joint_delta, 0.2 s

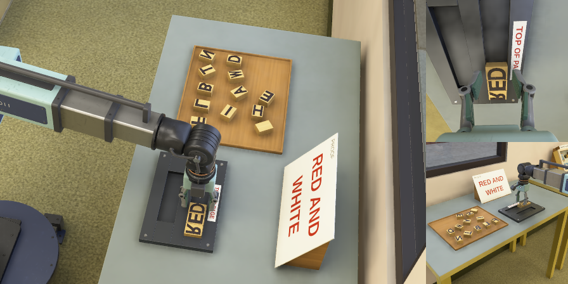R joints 7 87 96 76 0 -87 -98, 677 -78 48, 0 0 -100, 100 2 0, 54. Torso joints 640. Camera 770 -988 1439, -5 62 -78, 99 15 6

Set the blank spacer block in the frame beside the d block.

R470518505505500482495500
